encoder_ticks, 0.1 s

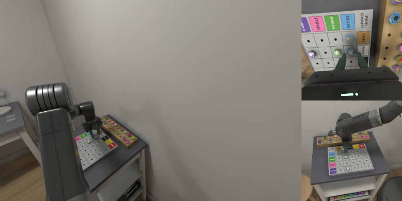R joints 22 53 66 0 61 -22, 599 -284 57, 0 0 -100, 1 -100 0, 35. Torso joints 397. Camera -107 -69 685, 58 -65 -49, -75 -67 0
2295,2647,2798,2049,2747,1795,35,397

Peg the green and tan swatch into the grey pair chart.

2327,2634,2793,2049,2766,1763,35,397
